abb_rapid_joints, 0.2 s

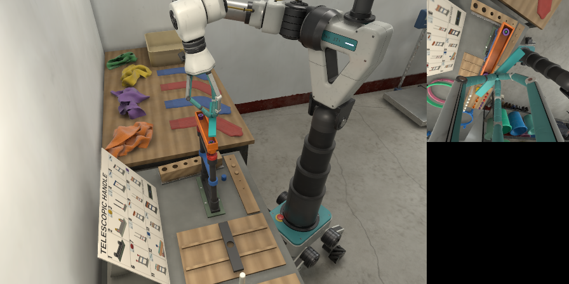R joints 100 51 -80 122 114 -94 -78, 448 -132 425, -12 17 -98, -88 44 19, 5, tips 0 -10 199, 8 4 199, -7 4 199. Torso joints 443. Base. Camera 895 470 951, -45 -61 -65, -79 61 -2
MoveAbsJ [100.2,50.6,-80.1,121.5,114.1,-94.5,-78.4], vmax, fine, tool0;
g_MoveTo 5.1;
Set_thumb [0.0,-10.1,199.2];
Set_index [7.8,3.6,199.3];
Set_middle [-7.1,4.0,199.5];
Set_torso [443.3];
Set_base [0.0,0.0,0.0];

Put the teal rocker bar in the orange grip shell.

MoveAbsJ [99.4,50.8,-79.4,119.6,114.5,-97.9,-90.4], vmax, fine, tool0;
g_MoveTo 0.0;
Set_thumb [0.0,-4.9,197.7];
Set_index [1.6,-0.8,196.6];
Set_middle [-0.8,0.5,196.6];
